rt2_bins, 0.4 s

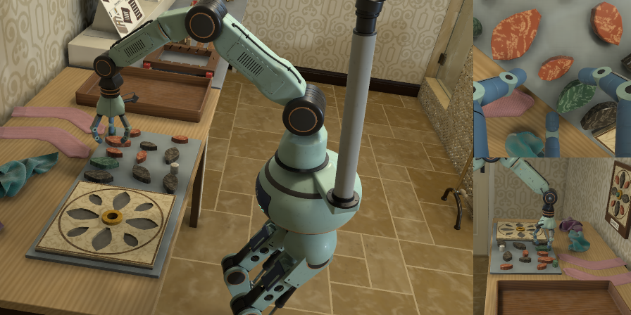R 521 -243 86, -1 1 -100, 0 100 1, 67, tips 0 -41 146, 36 21 147, -36 21 146. Base. Camera 503 1180 921, -24 -81 -53, -97 21 12

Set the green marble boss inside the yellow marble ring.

0 129 56 127 128 128 128 133 128 128 128 128 128 128 128 128 128 128 128 128
